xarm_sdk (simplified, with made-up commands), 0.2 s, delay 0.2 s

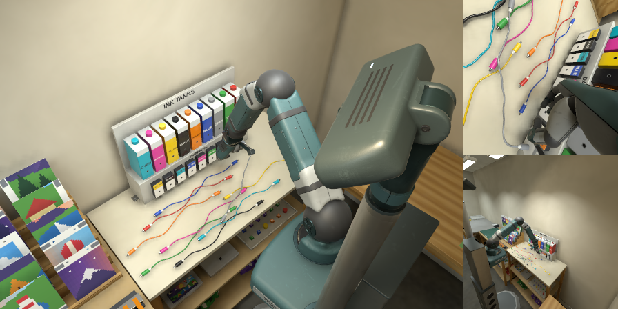R 571 -220 101, 11 -68 -73, 49 67 -55, 14, tips 17 26 106, 17 67 108, 6 43 74. Base. Camera -111 531 1197, 46 -50 -74, -73 -68 1
arm.set_servo_cartesian([571.2, -220.1, 100.7, -142.7, 23.9, 160.8])
arm.set_gripper_position(123)
arm.move_thumb(16.9, 26.3, 106.2)
arm.move_index(17.2, 67.1, 108.0)
arm.move_middle(6.1, 43.3, 74.1)
base.move(0.0, 0.0, 0.0)

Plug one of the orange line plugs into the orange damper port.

arm.set_servo_cartesian([560.1, -175.1, 94.4, -152.2, 27.9, 144.4])
arm.set_gripper_position(126)
arm.move_thumb(16.8, 26.3, 106.2)
arm.move_index(16.7, 67.3, 107.4)
arm.move_middle(5.8, 43.6, 74.6)
